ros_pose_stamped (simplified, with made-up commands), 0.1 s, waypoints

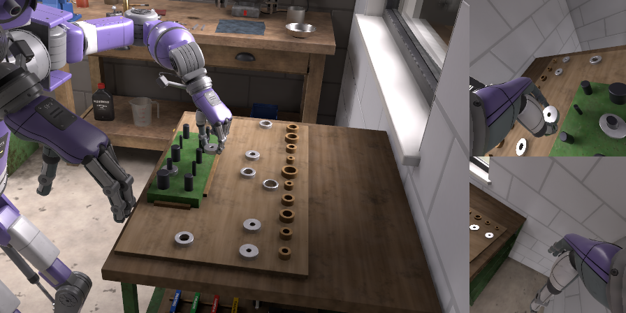R 457 -337 325, 0 0 -100, 100 0 0, 96, tips 15 -12 123, 21 106 124, 4 106 125, -13 107 122. L 483 208 104, 1 0 -100, -87 50 -1, 21, tips 15 -22 124, 15 -71 125, 7 -44 64, -10 -42 56. Base. Camera 742 -783 690, -17 84 -51, 97 22 4
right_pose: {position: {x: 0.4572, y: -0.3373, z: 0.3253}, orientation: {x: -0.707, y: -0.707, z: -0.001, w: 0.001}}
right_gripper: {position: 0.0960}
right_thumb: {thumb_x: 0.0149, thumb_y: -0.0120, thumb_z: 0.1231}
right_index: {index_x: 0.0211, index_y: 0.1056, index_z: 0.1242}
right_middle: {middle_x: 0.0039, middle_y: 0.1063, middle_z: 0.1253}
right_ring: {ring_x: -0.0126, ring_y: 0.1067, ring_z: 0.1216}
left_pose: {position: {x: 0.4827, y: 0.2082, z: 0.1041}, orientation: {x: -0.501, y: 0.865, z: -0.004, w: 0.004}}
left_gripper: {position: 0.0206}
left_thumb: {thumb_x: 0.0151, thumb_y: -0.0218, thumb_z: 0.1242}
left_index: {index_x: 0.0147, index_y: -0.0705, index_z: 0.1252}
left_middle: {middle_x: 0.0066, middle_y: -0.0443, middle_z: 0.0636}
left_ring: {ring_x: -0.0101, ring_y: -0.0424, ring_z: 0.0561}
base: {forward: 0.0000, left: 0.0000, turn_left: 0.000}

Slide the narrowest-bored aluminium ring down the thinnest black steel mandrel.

right_pose: {position: {x: 0.4571, y: -0.3373, z: 0.3253}, orientation: {x: -0.707, y: -0.707, z: 0.000, w: 0.000}}
left_pose: {position: {x: 0.4058, y: 0.2670, z: 0.1255}, orientation: {x: -0.498, y: 0.867, z: -0.001, w: 0.000}}
left_gripper: {position: 0.0054}
left_thumb: {thumb_x: 0.0160, thumb_y: -0.0393, thumb_z: 0.1203}
left_index: {index_x: 0.0170, index_y: -0.0535, index_z: 0.1211}
left_middle: {middle_x: 0.0066, middle_y: -0.0447, middle_z: 0.0629}
left_ring: {ring_x: -0.0100, ring_y: -0.0423, ring_z: 0.0560}
base: {forward: 0.0004, left: -0.0002, turn_left: 0.000}
